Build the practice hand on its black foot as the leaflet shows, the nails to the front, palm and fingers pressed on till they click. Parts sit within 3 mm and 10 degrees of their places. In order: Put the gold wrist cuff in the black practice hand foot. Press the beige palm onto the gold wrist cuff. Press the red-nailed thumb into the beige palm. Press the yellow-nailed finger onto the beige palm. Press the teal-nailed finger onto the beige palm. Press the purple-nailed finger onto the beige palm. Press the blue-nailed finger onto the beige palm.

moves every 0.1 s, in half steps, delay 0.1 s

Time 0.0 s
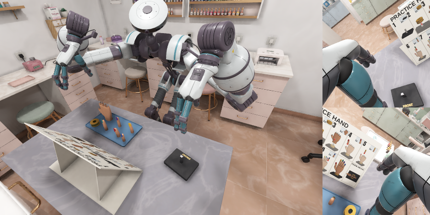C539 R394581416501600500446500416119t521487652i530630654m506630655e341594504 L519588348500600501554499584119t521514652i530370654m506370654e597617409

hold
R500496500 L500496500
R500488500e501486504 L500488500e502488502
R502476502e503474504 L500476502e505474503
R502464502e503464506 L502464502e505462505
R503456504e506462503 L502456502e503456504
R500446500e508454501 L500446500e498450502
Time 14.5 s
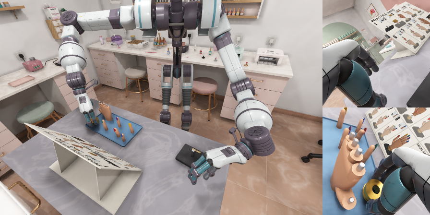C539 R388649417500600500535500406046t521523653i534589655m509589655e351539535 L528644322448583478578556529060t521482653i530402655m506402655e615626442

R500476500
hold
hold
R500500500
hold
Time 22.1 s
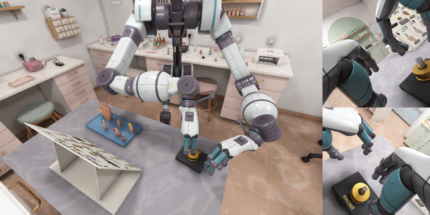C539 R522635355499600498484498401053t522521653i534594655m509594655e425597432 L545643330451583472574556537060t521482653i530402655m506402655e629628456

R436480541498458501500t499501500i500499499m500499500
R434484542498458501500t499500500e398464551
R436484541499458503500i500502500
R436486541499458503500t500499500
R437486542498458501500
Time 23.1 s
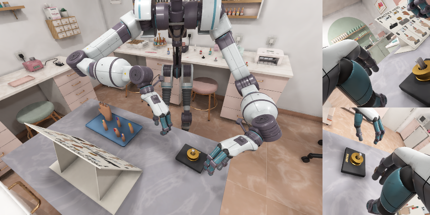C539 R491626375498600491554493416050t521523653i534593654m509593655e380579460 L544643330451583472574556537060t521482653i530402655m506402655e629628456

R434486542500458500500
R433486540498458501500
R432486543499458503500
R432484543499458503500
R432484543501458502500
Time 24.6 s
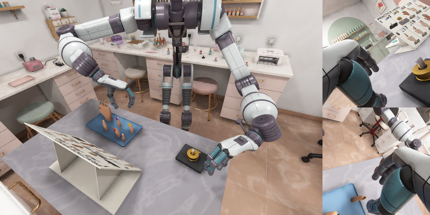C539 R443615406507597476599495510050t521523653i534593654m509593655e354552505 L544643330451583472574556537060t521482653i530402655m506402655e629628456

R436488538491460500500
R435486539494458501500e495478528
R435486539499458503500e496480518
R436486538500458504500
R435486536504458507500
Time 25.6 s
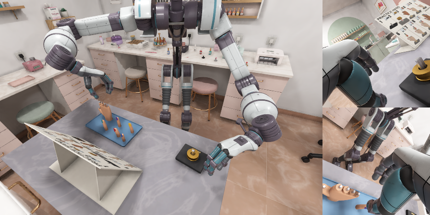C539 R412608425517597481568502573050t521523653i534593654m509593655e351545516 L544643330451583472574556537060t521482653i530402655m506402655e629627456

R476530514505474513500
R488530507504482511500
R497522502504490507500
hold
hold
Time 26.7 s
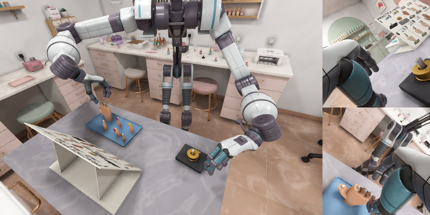C539 R407619428510599492553502584050t521523653i534593654m509593655e353550509 L545643330452583472574556537060t521482653i530402655m506402655e629627456

R501566502504500503500
R499552503
R501536502
R500518500
R500508500
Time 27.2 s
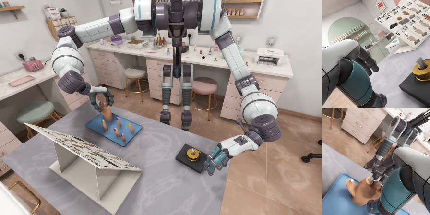C539 R408634428508600496554500584050t521523653i534593654m509593655e354554504 L544643330452583472574556537060t521482653i530402655m506402655e629628456

hold
hold
hold
R500502500t500503500i500497500m500496500
R500506500t500507500i500494500m500493500
Rt500510500i500491500m500490500
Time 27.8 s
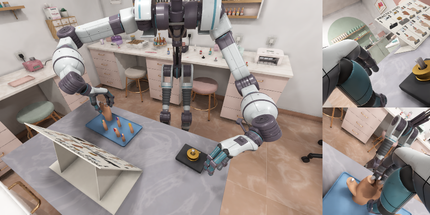C539 R408635428507600495554500584047t521524653i534591654m509590655e354555504 L544643330452583472574556537060t521482653i530402655m506402655e629628456

Rt500511500i500490500m501490500
Rt500510500i500489500m501489500
Rt500510500i500489500m500489500
Rt500498500i500499500m500499499
Rt501508497i499499498m499497497
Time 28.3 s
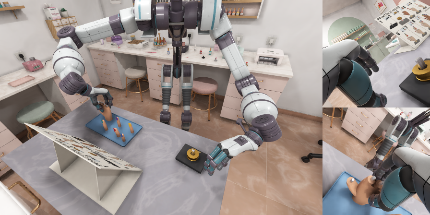C539 R408636428507600495554500584023t521534654i534578655m509577656e354555504 L545643330451583472574556537060t521482653i530402655m506402655e629628456

Rt502518494i498496497m499494496
Rt502523493i498492497m499490496
Rt502520494i499490498
R500496500t501520494i499489497m499489496
R500478500
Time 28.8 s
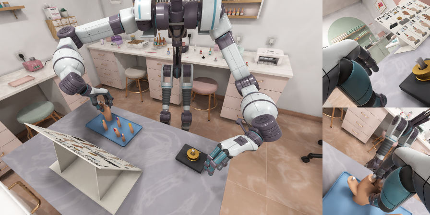C539 R408636428507600495554500584022t522537652i533579654m509578654e354555504 L544643330452583472574556537060t521482653i530402655m506402655e629628456

R502458499
R500448500
R500454500
R500472500
hold
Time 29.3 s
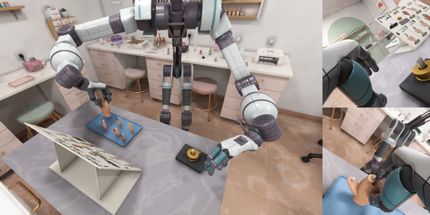C539 R408626428507600495554500584021t522537653i533579654m508578654e353553506 L545643330451583472574556537060t521482653i530402655m506402655e629628456

hold
hold
hold
R500484500497506495500
R502470499494512490500
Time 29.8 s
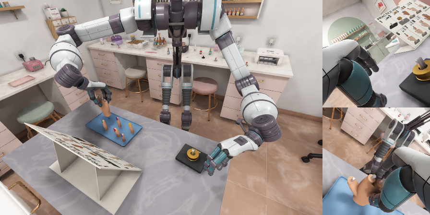C539 R408626428508600495554500584021t522537653i533579654m508578654e353552506 L544643330452583472574556537060t521482653i530402655m506402655e629628456

R506454499491520484500
R514448497492528482500
R529452491490534483500
R542466485492538486500
R555482480491540489500
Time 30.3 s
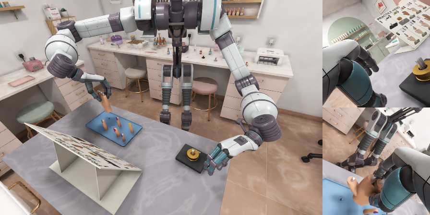C539 R412615426518597485571498571021t522537653i533579654m508578654e352547514 L544643330451583472574556537060t521482653i530402655m506402655e629628456

R561490475492542491500
R566494474494542494500
R567496476497542495500
R567498476498542497500e500494500
R566498474499542498500t500520494m500489496
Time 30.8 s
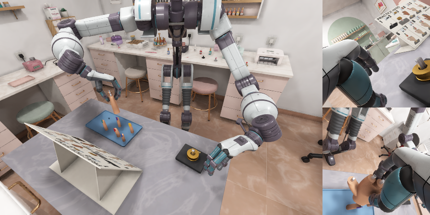C539 R428613420515596476591496541021t522537653i533579654m508578654e351546518 L544643330451583472574556537060t521482653i530402655m506402655e629628456

R566496474503540501500
R566496474505540502500
R566498474508540502500
R565498473510540501500
R563498474512540500500
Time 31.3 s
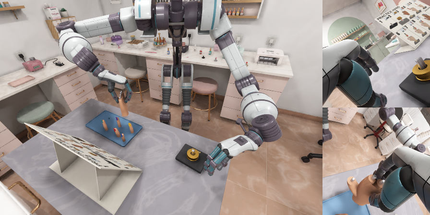C539 R443613414504597478600497507021t521537653i533578654m509578655e352548512 L544643330452583472574556537060t521482653i530402655m506402655e629628456

R562496472512540500500
R564496471512540500500e512514443
R564496471512538500500e514514439
R566498470511540499500e517516440
R565498468508540498500e518518442
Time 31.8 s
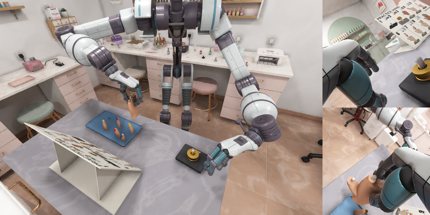C539 R458612407497599489596500473021t521537653i533578654m509578655e355552499 L544643330452583472574556537060t521482653i530402655m506402655e629628456

R566498466503542498500
R565496464502542499500
R566496463499542498500
R565498461497542499500
R564498459497542499500
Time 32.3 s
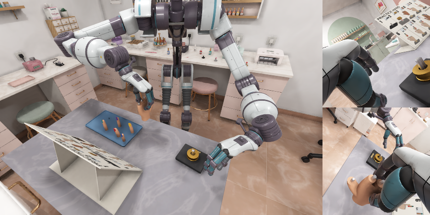C539 R474612398496600495580500440021t521537653i533578654m509578655e361558482 L544643330452583472574556537060t521482653i530402655m506402655e629628456

R562496456497540499500e545528422
R560496455498540501500e549528420
R559498453498542501500e555530419
R557500454498542501500e561532420
R554498454498542501500e566530422
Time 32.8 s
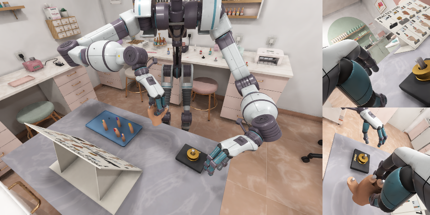C539 R489612387494600497554500416021t521537653i533578654m509578655e372565463 L544643330452583472574556538060t521482653i530402655m506402655e629628456

R554498454498542501500e571528421
R554498454497542502500e574526424
R553498452497542502500e579522424
R551498453498542501500e582518426
R552500454498542501500e585518431
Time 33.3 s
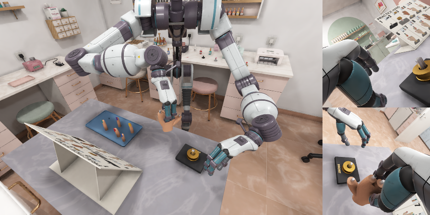C539 R502611376493600498520500402021t521537653i533578654m509578655e390572444 L544643330452583472574556537060t521482653i530402655m506402655e629627456

R552498455498542501500e591516433
R553496452498542501500e593512436
R553500452499542503500e597512441
R553498452497542504500e599508444
R553498452498542501500e602506449
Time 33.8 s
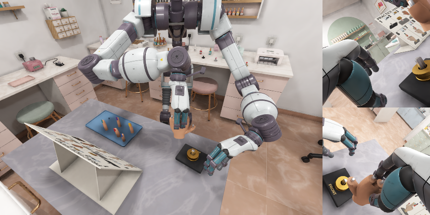C539 R514611364493600501484500401021t521537653i533578654m509578655e412576429 L544643330452583472574556537060t521482653i530402655m506402655e629628456

R554504454498542501500e601506455
R551506455498540501500
R541516463499536503500
R529526474499530503500e562498476
R519530485498524501500e538482481
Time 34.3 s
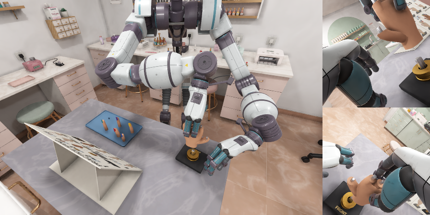C539 R526613354494600504452500412021t521537653i533578654m509578655e435578419 L545643330452583472574556538060t521482653i530402655m506402655e629628456

R509530491498518501500e521474484
R504520495498510501500e509482492
Re503492496
hold
hold
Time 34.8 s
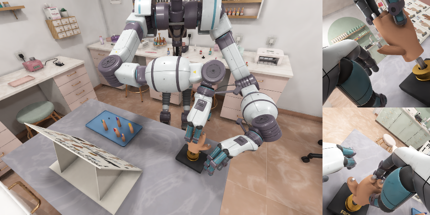C539 R528618352493600503443499418021t521537653i533578654m509578655e441574416 L544643330452583472574556537060t521482653i530402655m506402655e629628456

hold
R499506503500504500500e502496499
R499512503501506502500e503490496
R499516503e502486495
R500514500e499484494
R500512500e497482495
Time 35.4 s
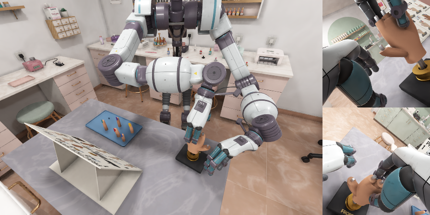C539 R528620352492600504441499419021t521537653i533578654m509578655e441573415 L544643330452583472574556538060t521482653i530402655m506402655e629628456

R500510500e497482495
Re498488497
hold
hold
R498510501
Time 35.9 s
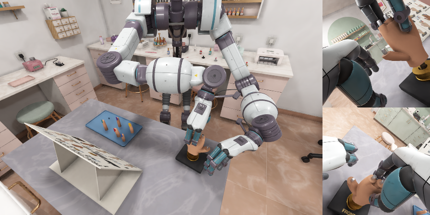C539 R528623352492600504441499419021t521537653i533578654m509578655e441569414 L544643330452583472574556537060t521482653i530402655m506402655e629628456

R498522501
R500526500
R500520500m499488495
R501516502
R501514502
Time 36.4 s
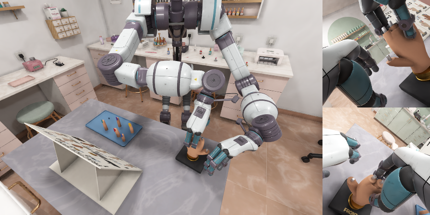C539 R528627352492600504441499419021t521537652i533578654m509578655e441572415 L544643330452583472574556537060t521482653i530402655m506402655e629628456

R501512502
hold
R499508503
R499504503
R499502503
R499498503
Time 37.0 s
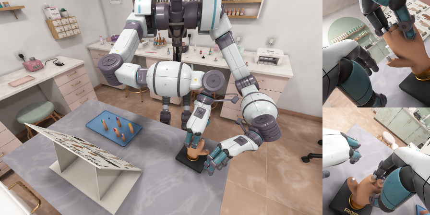C539 R528627352492600504441499420021t521537652i533578654m509578654e441572415 L545643330452583472574556538060t521482653i530402655m506402655e629628456

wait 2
Rt501510498i500495499m500494498
Rt500501500i500499500m500499500
Rt500499500i500501500m500501500
hold
Rt500499499i500501499m500501499
hold
R500500500t499495500i500505500m500505500
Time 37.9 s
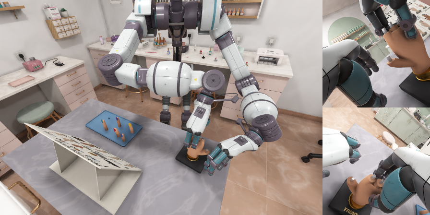C539 R528627352492600504441499419026t521535652i534581654m509581655e441572415 L545643330452583472574556537060t521482653i530402655m506402655e629628456

Rt500492501i499510501m500511500
Ri500508501m500508500
Ri500503501
hold
Ri500499500
R500490500
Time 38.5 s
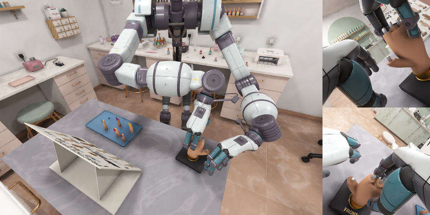C539 R528627352492600504441499419043t521527653i533589655m509590655e441572415 L544643330452583472574556537060t521482653i530402655m506402655e629628456

R500474500e496472493
R500452500e494438485
R499434498e493408479
R500434500e494402481
R500446500e496412484
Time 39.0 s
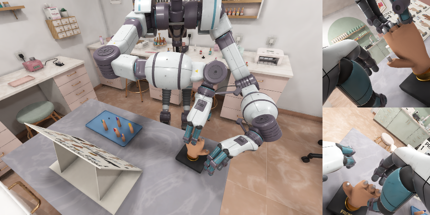C539 R528617352492600503441498419043t521527653i533589655m509590655e440562412 L544643330451583472574556537060t521482653i530402655m506402655e629628456

R500464500e500440491
Re500472496
hold
hold
hold
